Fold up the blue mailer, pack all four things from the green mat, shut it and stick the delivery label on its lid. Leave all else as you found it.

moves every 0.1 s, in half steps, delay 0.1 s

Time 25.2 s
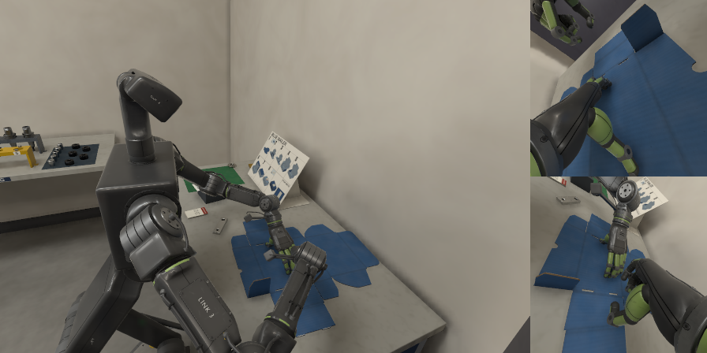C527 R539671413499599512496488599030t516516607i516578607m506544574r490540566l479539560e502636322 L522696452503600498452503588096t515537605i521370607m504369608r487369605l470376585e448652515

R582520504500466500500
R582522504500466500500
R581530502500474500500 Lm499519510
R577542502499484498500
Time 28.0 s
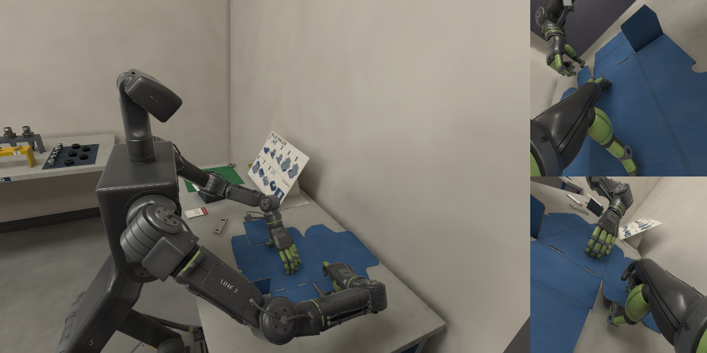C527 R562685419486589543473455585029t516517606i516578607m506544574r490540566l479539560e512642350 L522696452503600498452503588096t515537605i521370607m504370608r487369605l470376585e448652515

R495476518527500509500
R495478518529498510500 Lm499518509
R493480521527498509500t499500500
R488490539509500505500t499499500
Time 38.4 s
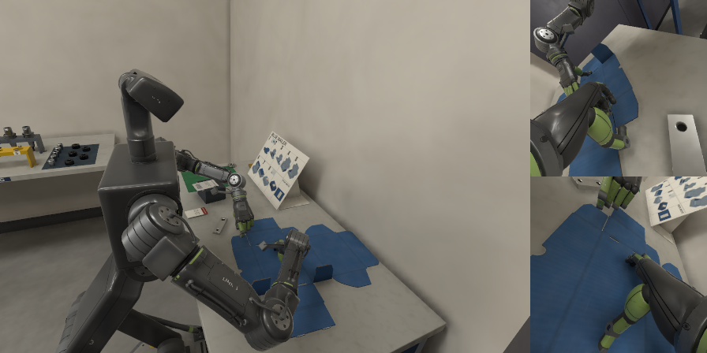C527 R524695445500600499486501599096t515464606i521630607m504631607r487630605l470624585e508646349 L483692482504599488469512594029t516484607i516422607m506456574r490460566l478461560e408637538

R499534494 L500530500
R497530495m499499503 L500516500
Rm499498504 L501508502
Ri500499501m499498505
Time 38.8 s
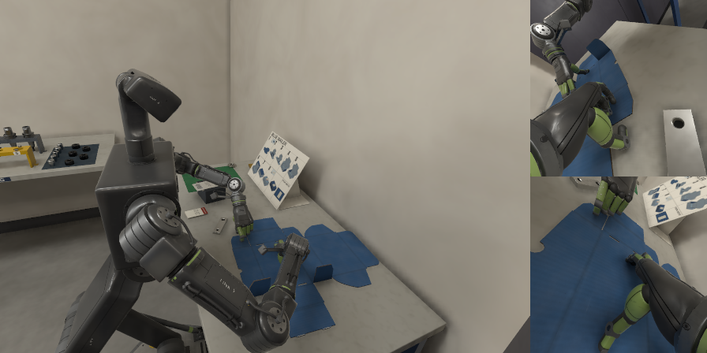C527 R524696445501600502486499599096t515463605i521631606m504632605r487630605l470624585e507647349 L483695481504599489468512594029t516484607i516422607m506456574r490460566l478461560e408639537

hold
Rt500501501m499496506
Ri500499501m499495506 L503504496
Rm499494506 L505502491
R497528495t500501502i500499500m499493506 L505502487
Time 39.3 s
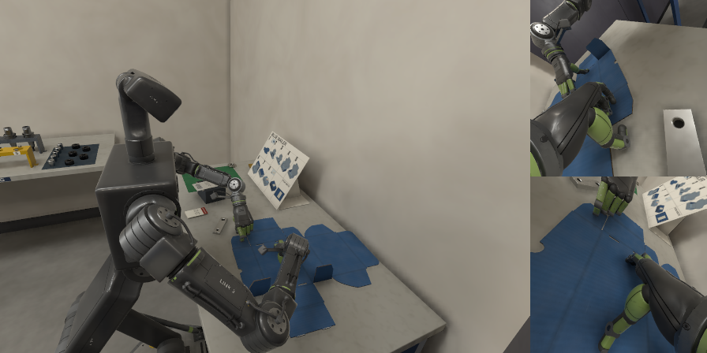C527 R524696445501600502486498599096t515463605i521630607m504634606r487630605l470624585e507647348 L483695481504599489468512594029t516484607i516422607m506456574r490460566l478461560e409639537

Rm499493506 L506502486
Rt500502502m499492506 L506502486
Rm499492507 L506502486
Rt499502502i499499501m499491507
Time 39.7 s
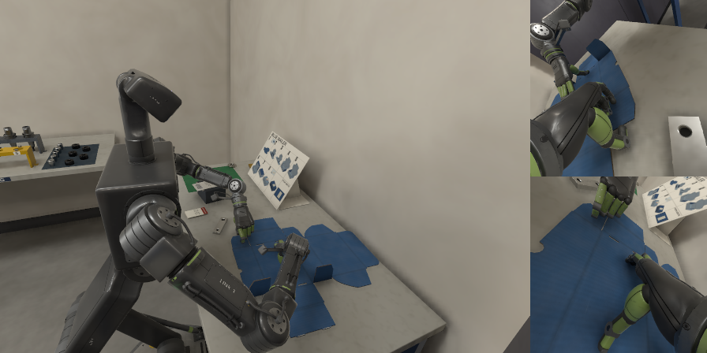C527 R524696445501600502486498599096t516463605i521630607m504633606r487630605l469624585e507647349 L484695478504599489468512594030t516485607i516422607m506456574r490460566l478461560e410641536

Rm499490507 L502502495t499500499
Lt499499499
Rm499489507
hold
Rt499503503m498489508 L502502495
Rm498488508 L503502492
Lt500498499
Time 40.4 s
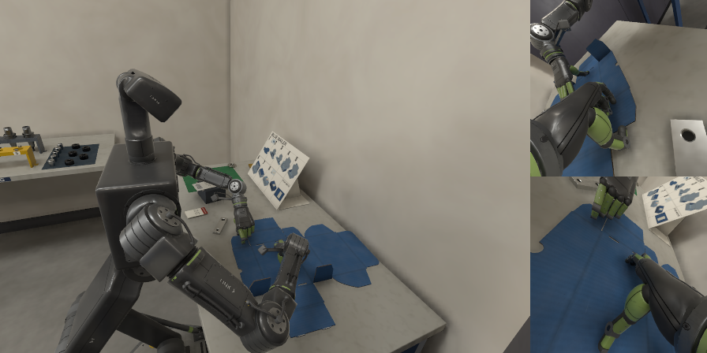C527 R524696445501600503486498599096t515463605i521629607m504633607r487630605l469624585e507647348 L484695478504599489468512594031t516485607i516422607m506456574r490460566l478461560e410641536

Rm499487508 L503502492
Ri500501500
Rm499486508
hold
Rt499504504i501500500 L503494492491500500500t500497498
Rm499485509 L501484493485500496500t499496498
L502476495479500495500t499496498
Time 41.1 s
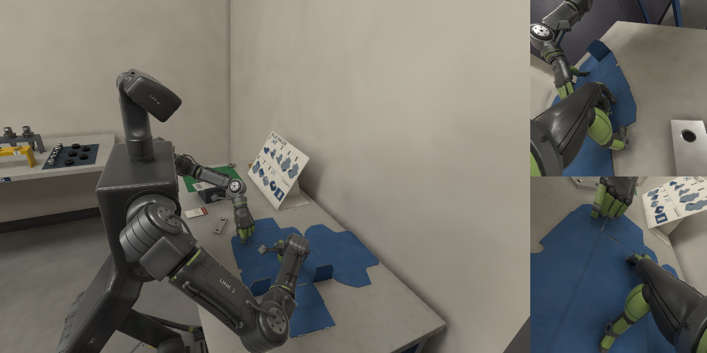C527 R524696445501600503486497599096t515463605i521630607m504632607r487630605l469624584e507647348 L484694478504599486468515594031t516485607i516422607m506456574r490460566l478461560e409640537

Ri500500499m499484508 L504472494476500492500e485490505
R498530492 L503470492475500490500
L505470491473500491500
Rm498484508 L506472490473502491500
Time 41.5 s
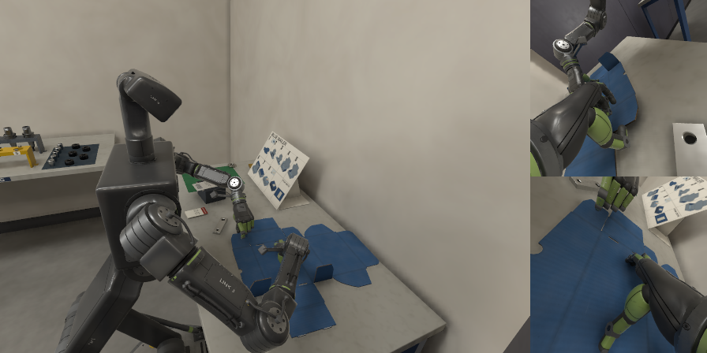C527 R524696445501600503485497599096t515463606i521630607m504631607r487630605l469624584e507647348 L484688477511595470470532590029t516484607i516422607m506456574r490460566l478461560e405639537

Ri500500501m498484509 L505474491474502493500
L505476491474500493500
L505476488473500491500
Rt500504504 L507476488473500491500t500501500
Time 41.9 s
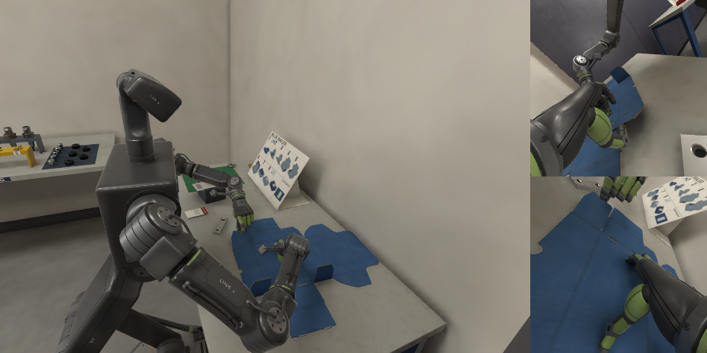C527 R524696445501600503485497599096t515463606i521630607m504632607r487630605l469624584e507647349 L485683475516587452473550582027t516482606i516422607m506456574r490460566l478461560e403641536

Rm499483509 L507480483474500493500
L513490467492500497500
L519500453511500504500t500501500
Rt501505504 L521502452522496509500
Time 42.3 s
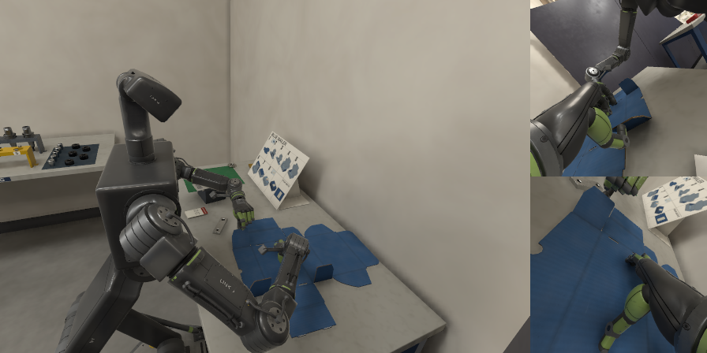C527 R524696445501600503485497599096t515463606i521630607m504632607r487630605l469624584e507647349 L487679470519581444475559577028t516483606i516422607m506456574r490460566l478461560e405645533

Rm499482509 L520504459525488510500t501502500
L517504467522480509500
R497530490487500502500t500505504 L518502473520474508500
L517502476517470507500t500501500
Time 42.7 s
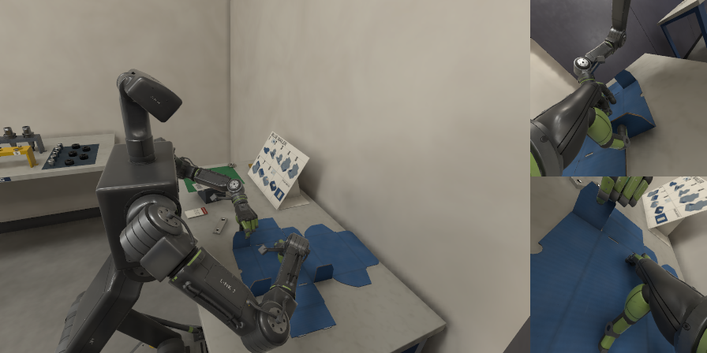C527 R524696445501600503485497599096t515463605i521630607m504631607r487630605l469624584e507647349 L490681462517590460463543582029t516484607i516422607m506456574r490460566l478461560e409643535

Rm498481509 L517506476515470508500
L516510479514470511500e519508493
L515512481514468511500e519522484
L516516483514468511500e516536474
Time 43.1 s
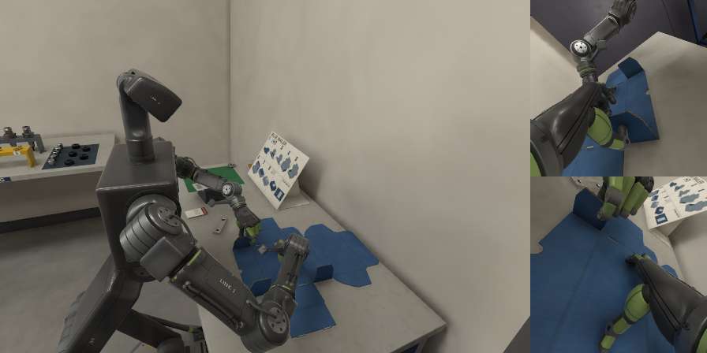C527 R524696445501600503485497599096t515463605i521630607m504631607r487630605l469624584e507647349 L493683458518595475442530576030t516485607i516422607m506456575r490460566l478461560e413644534

Rm499481510 L515520486515468513500
L515522490513468513500t500499499
Rm500480510 L516522492511468513500m500501500
L513522494507468510500
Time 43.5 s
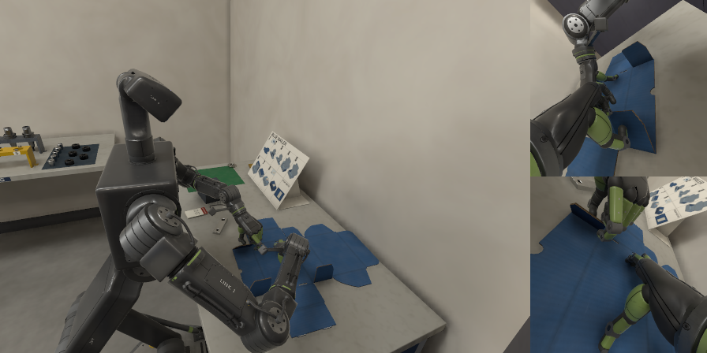C527 R524696445501600503485497599096t515463605i521630607m504631608r487630605l469624584e507647349 L496687455513598489424517563030t516484607i516422607m506456575r490460566l478461560e417654526

L511522495504466504500
L508524498503464501500
L507522501503468501500
L505514502500480500500
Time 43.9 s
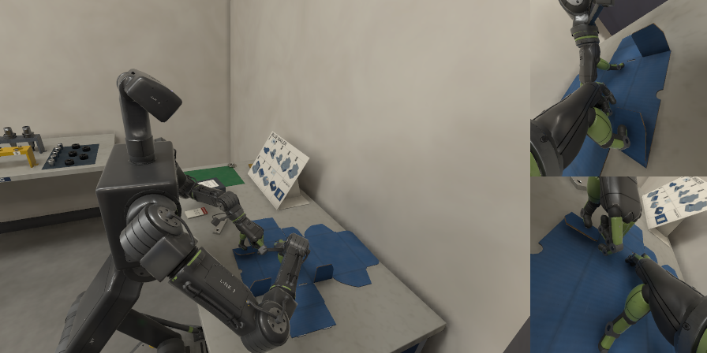C527 R524696445501600503485497599096t515463605i521630607m504631608r487630605l469624584e507647349 L498692455511599494410513542029t516483607i516422607m506457574r490460566l478461560e415662517

L504506503500492500500
Rm499479509 Lt500501500
hold
hold
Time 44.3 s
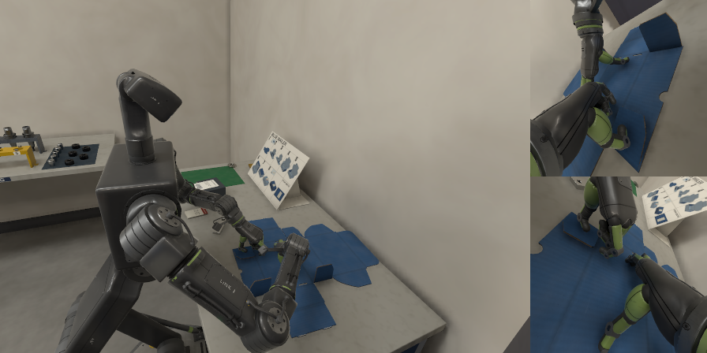C527 R524696446501600503485497599096t515463605i521630607m504631608r487630605l469624584e507647349 L498693455512599495408513536029t516484607i516422607m506457574r490460566l478461560e414663516

hold
hold
L504502500
Rm500479509
hold
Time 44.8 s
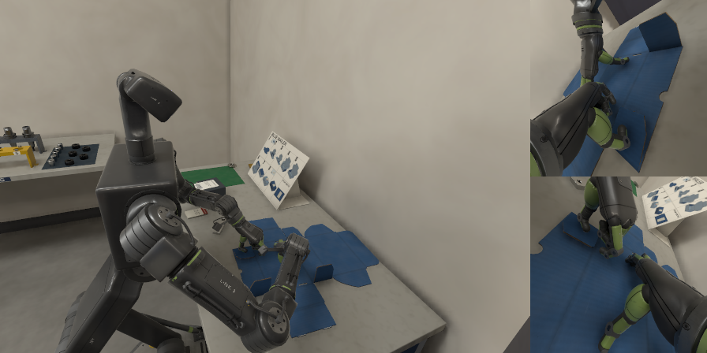C527 R524696446501600503485497599096t515463605i521630607m504631608r487630605l469624584e507647349 L499693455512599495408512536029t516484607i516422607m506457574r490460566l478461560e414663516

hold
L494468519500504500500
L486438540500508500500
Rm500478510 L490428552500518500500
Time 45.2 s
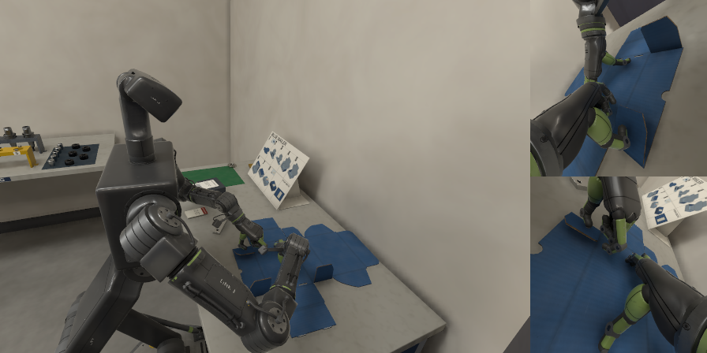C527 R524696446501600503485497599096t515463605i521630607m504631608r487630605l469624584e507647349 L497687459512599495409513539029t516484607i516422607m506457574r490460566l478461560e414659521

L499434552500530500500
L518442554500534500500
L535452556499534503500
L547462559499536503500
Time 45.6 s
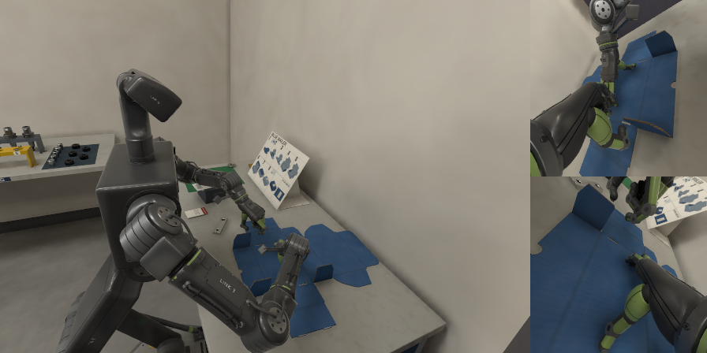C527 R524696446501600503485497599096t515463605i521630607m504630608r487630605l469624584e507647349 L499674470510599493420512559029t516484607i516422607m506457574r490460566l478461560e418644534

L555472557498536501500
Rt500506505 L561486555498536501500
L563498551500536500500
L565510550500534500500
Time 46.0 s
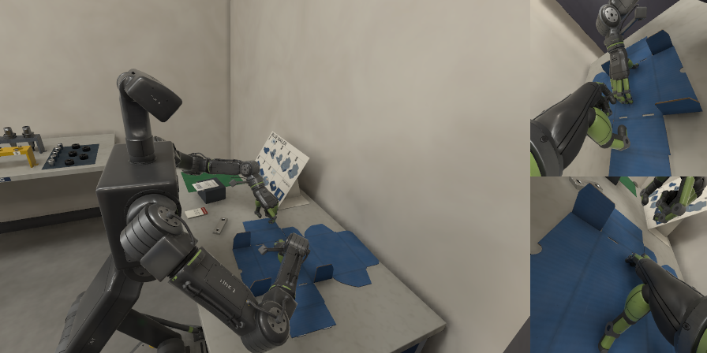C527 R524696446501600503485497599096t515463605i521630607m504630608r487630605l469624584e507647349 L512671482507599490439512578029t516484607i516422607m506457574r490460566l478461560e428639535

Rm499479509 L566518548500534500500
L568520547500536500500
L567522545500534500500
L564530544500526500500
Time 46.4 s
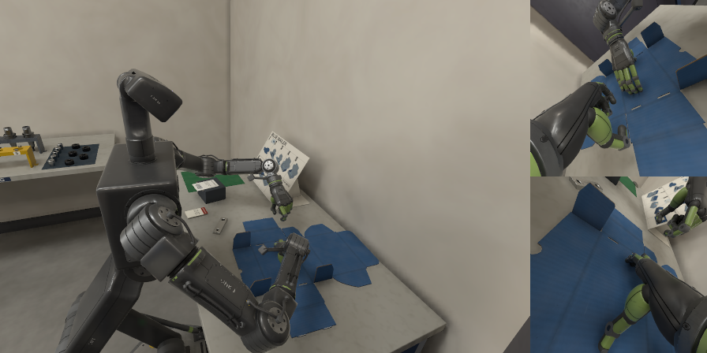C527 R524696446501600503485497599096t515463605i521630607m504630608r487630605l469624584e507647349 L528675493504599487463513592029t516484607i516422607m506457574r490460566l478461560e444639529

Rt499506505 L559544542502518499500
L539566530
L519580515
L504566507
